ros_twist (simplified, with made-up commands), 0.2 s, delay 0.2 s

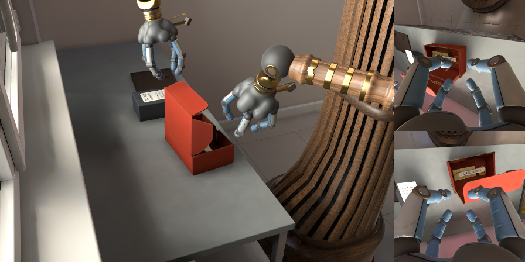R 690 -102 1067, -16 19 -97, 75 66 0, 59, tips 0 -40 179, 40 0 179, 0 40 178, -40 -1 179. L 541 199 1009, 6 -46 -88, -76 55 -34, 58, tips 0 39 179, 39 0 179, 0 -39 178, -39 0 179. Base. Camera 1021 1135 1675, -28 -78 -56, -94 33 0

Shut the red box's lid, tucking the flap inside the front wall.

right_twist: {linear: {x: -0.001, y: -0.002, z: 0.000}, angular: {x: 0.00, y: 0.00, z: 0.00}}
right_gripper: {position: 0.058}
right_thumb: {thumb_x: 0.000, thumb_y: 0.000, thumb_z: 0.000}
right_index: {index_x: 0.000, index_y: 0.000, index_z: 0.000}
right_middle: {middle_x: 0.000, middle_y: 0.000, middle_z: 0.000}
right_ring: {ring_x: 0.000, ring_y: 0.000, ring_z: 0.000}
left_twist: {linear: {x: 0.173, y: -0.045, z: 0.122}, angular: {x: 0.43, y: 0.11, z: 0.05}}
left_gripper: {position: 0.058}
left_thumb: {thumb_x: 0.000, thumb_y: 0.000, thumb_z: 0.000}
left_index: {index_x: 0.000, index_y: 0.000, index_z: 0.000}
left_middle: {middle_x: 0.000, middle_y: 0.000, middle_z: 0.000}
left_ring: {ring_x: 0.000, ring_y: 0.000, ring_z: 0.000}
cmd_vel: {linear: {x: 0.000, y: 0.000}, angular: {z: 0.00}}
